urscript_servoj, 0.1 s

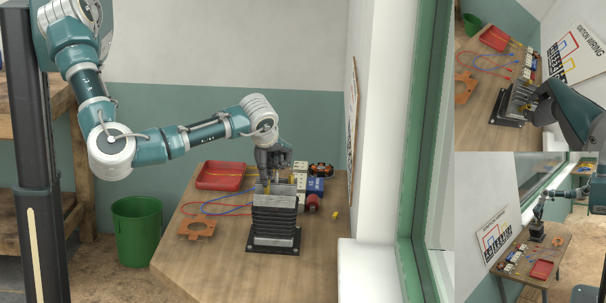R joints 27 42 -28 96 73 -73 -45, 515 -169 181, 1 -1 -100, 37 93 0, 1, tips 15 35 124, 16 58 125, 7 44 64, -9 41 57, -21 41 52. Torso joints 876. Base. Camera 474 -1678 829, -3 93 -36, 100 4 0
servoj([0.4645, 0.7304, -0.4837, 1.6672, 1.2819, -1.2799, -0.7939])
rq_move(252)
set_thumb([0.015, 0.035, 0.124])
set_index([0.016, 0.058, 0.125])
set_middle([0.007, 0.044, 0.064])
set_ring([-0.009, 0.041, 0.057])
set_little([-0.021, 0.041, 0.052])
set_torso([0.876])
set_base([0.000, 0.000, 0.0000])

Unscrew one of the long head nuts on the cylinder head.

servoj([0.6561, 0.6615, -0.6040, 1.4206, 1.4814, -1.5525, -1.3427])
rq_move(255)
set_thumb([0.017, 0.049, 0.119])
set_index([0.019, 0.044, 0.120])
set_middle([0.007, 0.045, 0.063])
set_ring([-0.010, 0.041, 0.057])
set_little([-0.021, 0.041, 0.051])
